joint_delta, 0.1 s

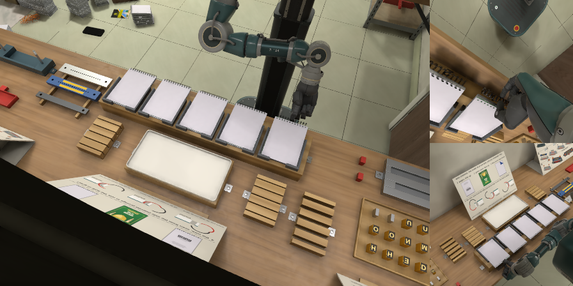R joints 32 8 -91 107 1 -95 -87, 360 125 48, 92 3 -39, -39 7 -92, 2, tips 17 33 107, 18 57 108, 7 44 68, -10 41 61, -21 40 55. Torso joints 788. Base. Camera 935 83 817, -46 -18 -87, -38 93 1

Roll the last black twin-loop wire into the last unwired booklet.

R505501506495508506494498t500503499i500497499m500500500r500500500l501500501 B500500500
